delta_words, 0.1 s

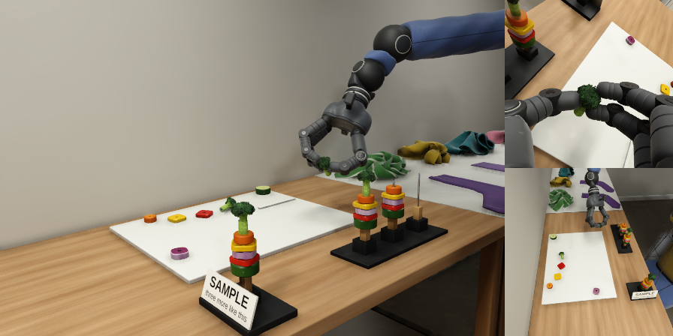R 142 215 954, -49 71 -51, -86 -29 41, 10, tips 0 -20 158, 15 18 159, -15 7 159. Camera 349, -1 21 98, 100 4 0

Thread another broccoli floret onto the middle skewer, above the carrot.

R right 30 up 16 near 28 tipnear 7 ccw 1 tipleft 8 close 10t500507497i500493497m500496498
